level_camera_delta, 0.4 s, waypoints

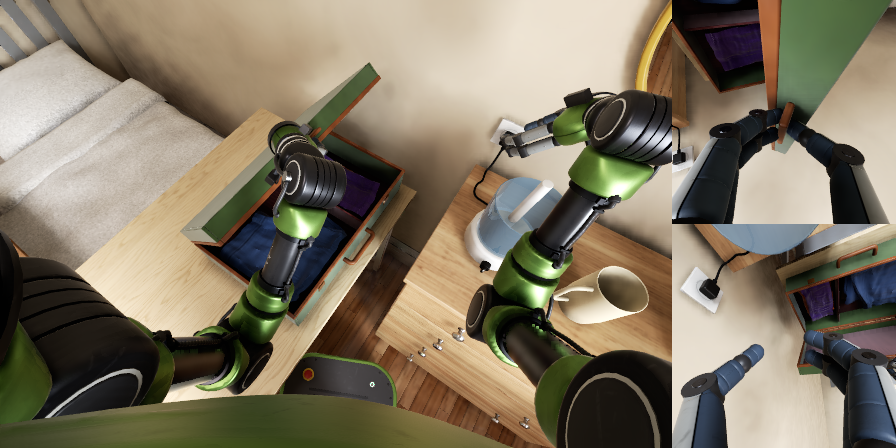R 349 456 430, -30 81 51, -80 7 -59, 42, tips 0 -30 145, 12 29 146, -12 29 146. L -62 517 469, 11 70 70, -75 -41 52, 2, tips 0 10 144, 12 -7 146, -12 -11 146. Base. Head 8 62. Camera 938, 0 88 47, 100 0 0

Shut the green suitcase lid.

R500500500500500500501t500500500i500500500m500500500 L511507494502500503498t500475486i500519490m500523488 B500500500
